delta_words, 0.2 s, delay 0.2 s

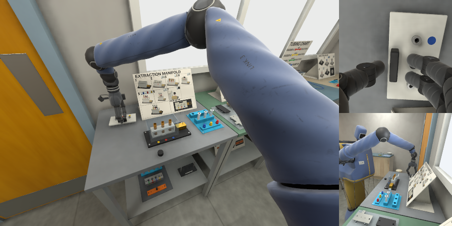R -298 428 571, 0 100 0, -25 0 97, 32, tips 0 -28 177, 15 26 178, -15 27 178. Base. Head -1 34. Camera 1376, 0 57 82, 100 0 0

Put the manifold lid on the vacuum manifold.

R down 8 ccw 1 close 1t500500500i500500500m500500500 E500500
